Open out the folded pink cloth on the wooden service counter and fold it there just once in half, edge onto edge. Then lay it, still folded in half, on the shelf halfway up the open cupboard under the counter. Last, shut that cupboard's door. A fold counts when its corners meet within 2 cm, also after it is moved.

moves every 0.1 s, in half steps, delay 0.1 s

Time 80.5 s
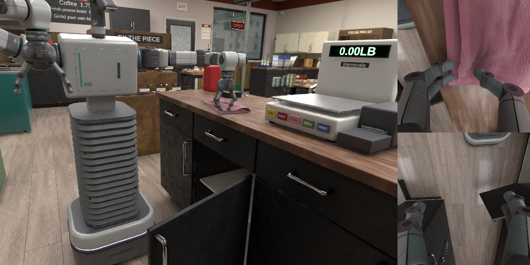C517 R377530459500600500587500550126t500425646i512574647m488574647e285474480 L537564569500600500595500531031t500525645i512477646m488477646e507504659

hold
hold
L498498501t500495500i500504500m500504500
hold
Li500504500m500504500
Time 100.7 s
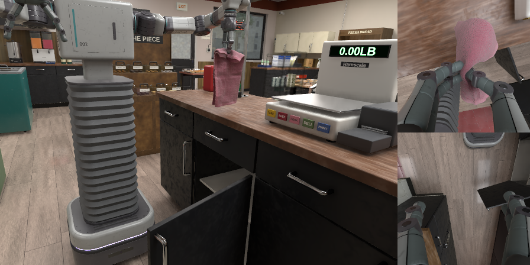C517 R377489459500600500587500550126t500425646i512574647m488574647e287450481 L538493578500600500518500402001t500511645i512492647m488493647e505458663

L496496500
L490500493501502502500
L484504483499506503500
L477508473498510505500
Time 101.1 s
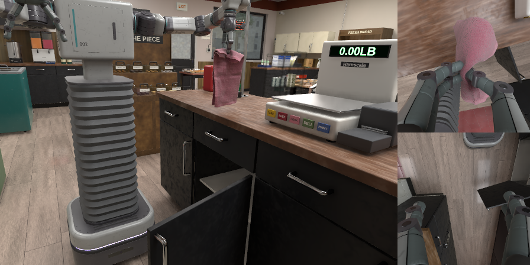C517 R377489460500600500587500550126t500425646i512574647m488574647e287450481 L537494576499600500516500401001t500511645i512492647m488493647e505459662

L470510465497512508500
L461512456498514510500
L454514450497514512500
L445514445498514516500
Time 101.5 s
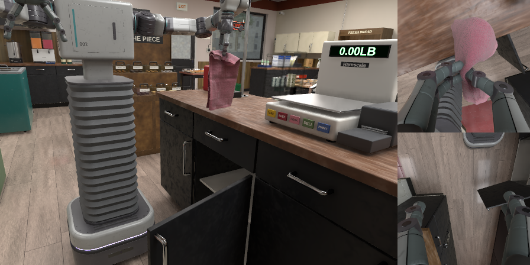C517 R377489459500600500587500550126t500425646i512574647m488574647e287450481 L529497567492600498507499400001t500511645i512492647m488493647e508462655

L442514442497512519500e517540444
L436512439495512519500e516550436
L431510438497510523500
L425506433497506528500
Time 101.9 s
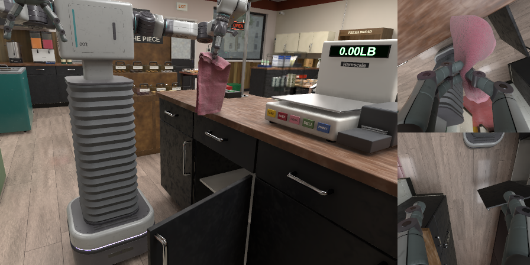C517 R377488459500600500587500550126t500425646i512574647m488574647e287450481 L517501554477597498499498400001t500511645i512492646m488493647e511471644

L419502424495500533500
L403496407492490547500
L402488401491474559500e497544434
L420482408487460560500e498520470
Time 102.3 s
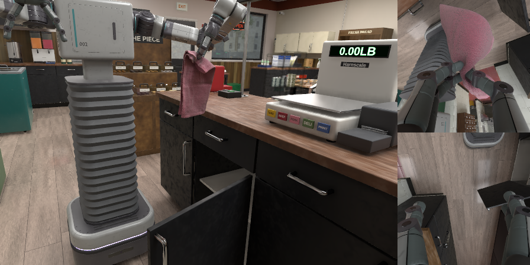C517 R377489459500600500587500550126t500425646i512574647m488574647e287450481 L497500536448585491508494400001t500511645i512492646m488493647e512481629

L451480428484454553500e499500513
R497496503 L477484447481450546500e500490539
L494492457480450539500e497490554
L505498463478450536500e493492560
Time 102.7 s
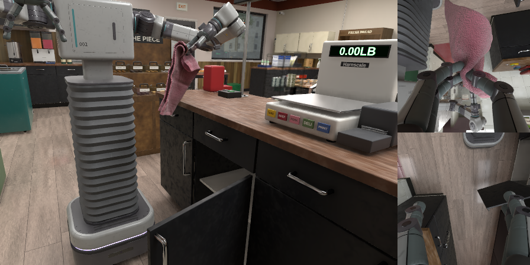C517 R377488459500600500587500550126t500425646i512574647m488574647e287450481 L490497522431561462542491410001t500511645i512493645m488493646e511479635

L515506465477450532500e491494559
L522512471476452526500i500524487
L526520475477454521500
L527524482479460518500
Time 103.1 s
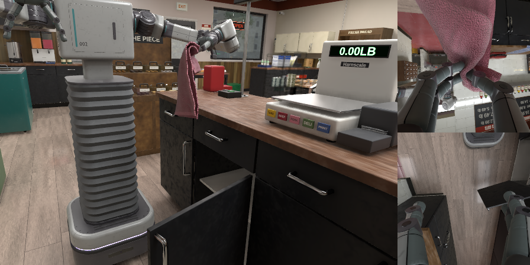C517 R377489459500600500587500550126t500425646i512574647m488574647e287450481 L495499514439540431571490431000t500511645i512494645m488493646e509478647

L529528485480464515500
L530534489480464513500
L527538492482468510500
L524538496485472506500e492510517
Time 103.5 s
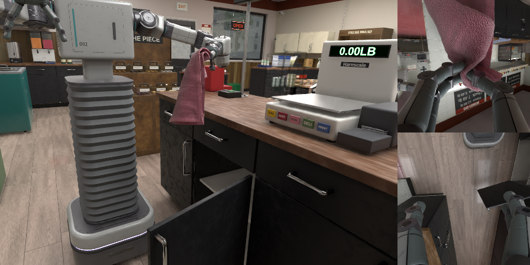C517 R377489459500600500587500550126t500425646i512574647m488574647e287450481 L502507511455524414587489451000t500511645i512494645m488494646e507480653

L521532497487478506500
L518532501489482505500
L514526503491484504500
L512526503492486501500m500525486
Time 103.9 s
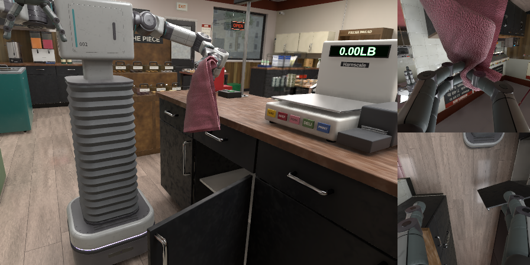C517 R377489459500600500587500550126t500425646i512574647m488574647e287450481 L506513510466516407593489464000t500511645i512494644m488494646e505484656

L511526504492488501500
L509524505493488503500e487530506
L509522505495488502500e487528506
L507520506494490501500
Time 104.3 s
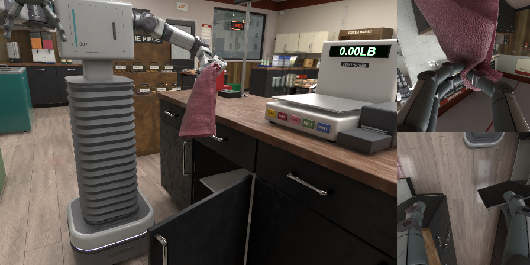C517 R377489459500600500587500550126t500425646i512574647m488574647e287450481 L509519511474511404596489472000t500512645i512495644m488494646e502490657

L507520506496492500500
L504514505496494502500
L503508503496494502500
hold
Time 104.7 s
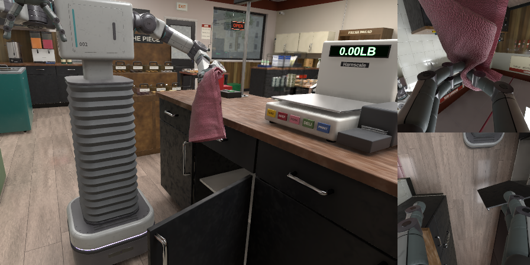C517 R377489459500600500587500550126t500425646i512574647m488574647e287450481 L511523512478508403597489477000t500512645i512495644m488494646e499496658

L499498503
hold
hold
hold
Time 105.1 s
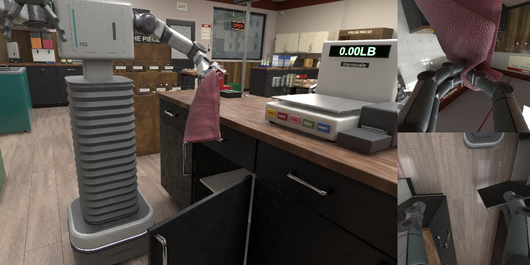C517 R377489459500600500587500550126t500425646i512574647m488574647e287450481 L511523512479508403597489478000t500512645i512495644m488494646e499496659

hold
hold
hold
L500500500501498497500
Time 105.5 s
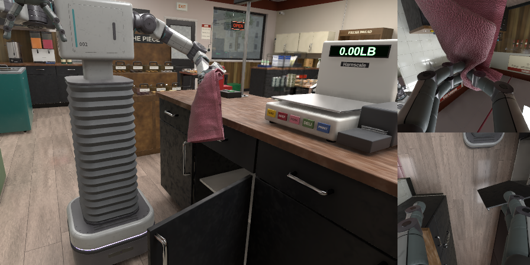C517 R377489459500600500587500550126t500425646i512574647m488574647e287450481 L511523512479508403597489478000t500512645i512495644m488494646e499496659

L501508497501496497500
L505520496502492495500
L509532492505488491500
L515542489506484489500
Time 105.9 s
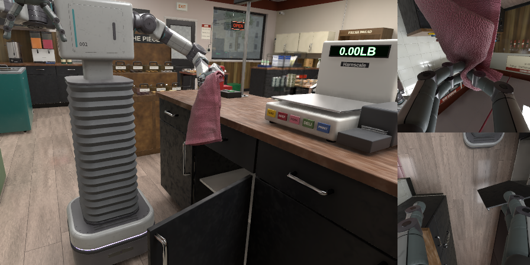C517 R377489459500600500587500550126t500425646i512574647m488574647e287450481 L512528510484511402597486483000t500512645i512495644m488494646e497500658

L517552488509480485500
L519562489512476482500
L522568490514474477500
L525576493518470472500
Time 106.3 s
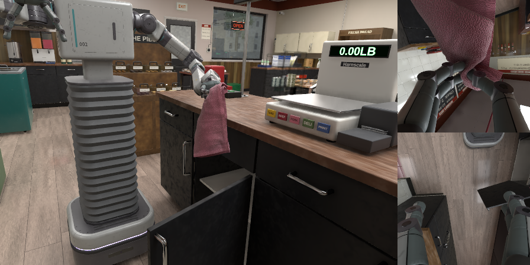C517 R377489459500600500587500550126t500425646i512574647m488574647e287450481 L517541508501519402596474496000t500512646i512495644m488495646e491511655

L527582497524466470500
L527586501529462467500e441570471
L524584509536460467500e446560467
L518574516540460467500e454548465
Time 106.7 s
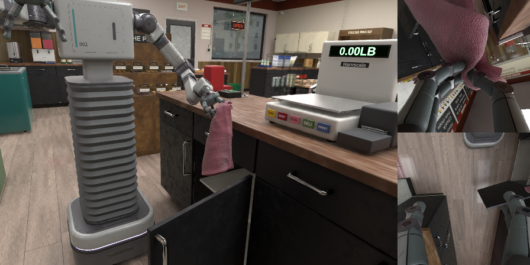C517 R377489459500600500587500550126t500425646i512574647m488574647e287450481 L524559508531535412587452512000t500512646i512495644m488495645e479525650

L512566523544462470500e461540465
L506556528541464473500e467534464
L499552533542466477500e466532462
L492544536542466482500e462532458
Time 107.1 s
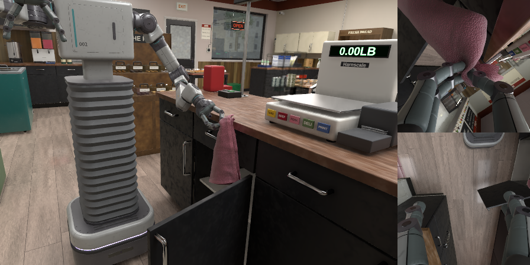C517 R377489459500600500587500550126t500425646i512574647m488574647e287450481 L526573514559549436572432514000t500512646i512495644m488496645e471533643

L486536539541466484500e457534456
L478530545540468487500e450534456
L473522547539468489500e446532456
L466514548536470493500e445528459
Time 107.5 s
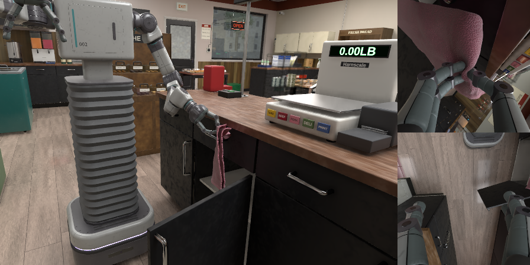C517 R376489459500600500587500550126t500425646i512574647m488574647e287450481 L523580523576557467562422508000t500512646i512494645m488496645e462539635

L463510545533472494500e446524462
L459506542527474497500e450520465
L461500537523476497500e455514472
L465496530517482499500e462510477
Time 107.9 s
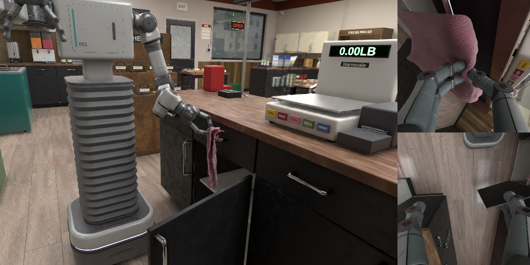C517 R376489459500600500587500550126t500425646i512574647m488574647e287450481 L515582532581559493559419503000t500512646i512494645m488496645e451544629

L473494523513486501500e473508483
L481496517509490500500e481506486
hold
L497498503
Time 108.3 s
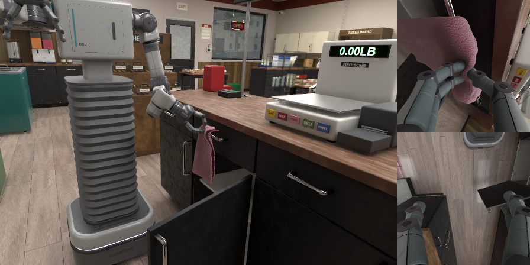C517 R376489459500600500587500550126t500425646i512574647m488574647e287450481 L510581536581559503559419502000t500512646i512494645m488496645e447545627

hold
hold
hold
hold
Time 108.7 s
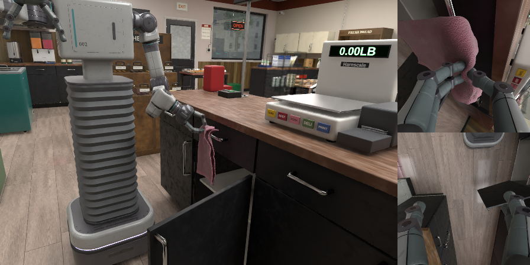C517 R376489459500600500587500550126t500425646i512574647m488574647e287450481 L510581536581559503559419502000t500512646i512494645m488496645e447545627

hold
L503498503
L504498505
hold
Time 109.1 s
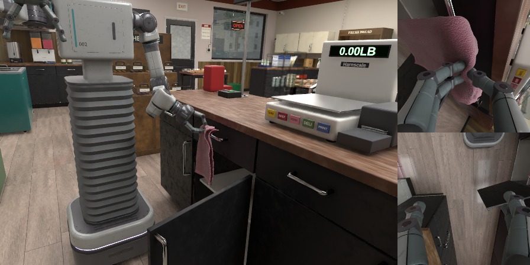C517 R376489459500600500587500550126t500425646i512574647m488574647e287450481 L511581536581559503559419502000t500512646i512494645m488496645e447545627

hold
hold
hold
hold
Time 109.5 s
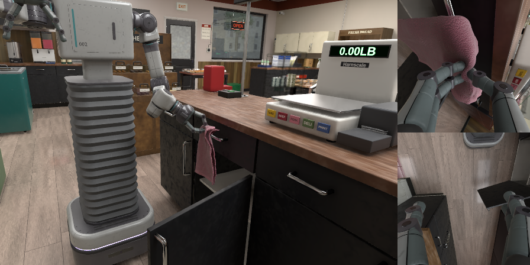C517 R376489459500600500587500550126t500425646i512574647m488574647e287450481 L511581536581559503559419502000t500512646i512494645m488496645e447545627

hold
hold
hold
L499500503
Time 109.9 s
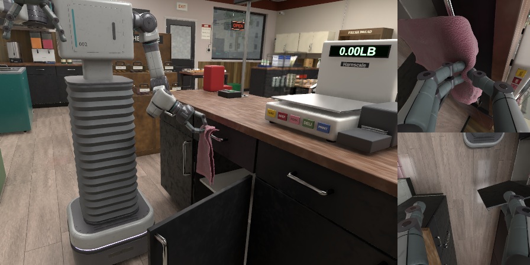C517 R376489459500600500587500550126t500425646i512574647m488574647e287450481 L511581536581559503559419502000t500512646i512494645m488496645e447545627

R499504503e505512496 L499504503e501506497
R501512502e505524496 L501512502e503514497
R501522502e506536493 L501520502e505524498
R501526502e506542493 L500528500e505532498
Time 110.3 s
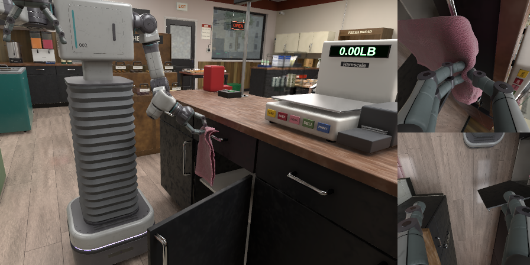C517 R376492459500600500587500550126t500425646i512574647m488574647e287454480 L511584536581559503559419502000t500512646i512494645m488496645e447547627

R500534504501500502500e505550491 L499534503e504540498
R500540504e505556491 L499540503e504544498
R501546502e504560489 L499546503502500499500e504546498
R501550502e502562490 L501552502e505546496
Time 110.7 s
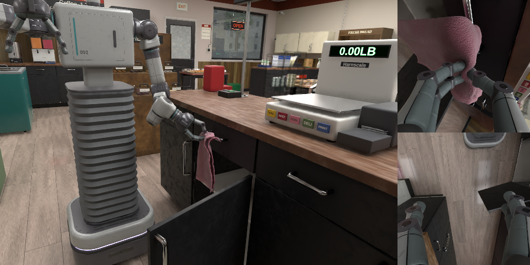C517 R376501459500600500587500550126t500425646i512574647m488574647e288465479 L511594536581559503559419502000t500512646i512494645m488496645e448556627

R501550502e502560490 L501550502e505546498
R499548503e502558490 L502548504e504546500
R501540502e504554489 L501540502e504544498
R502536504e504550489 L499538503e504544498
